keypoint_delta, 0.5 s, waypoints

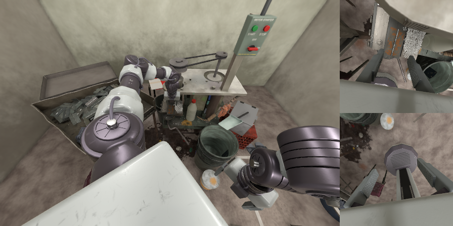R 211 467 64, 0 100 0, 56 0 -83, 104. L 16 635 651, 1 97 24, 100 0 -5, 60. Camera 896, 0 75 66, 100 0 0

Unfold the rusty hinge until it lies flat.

done
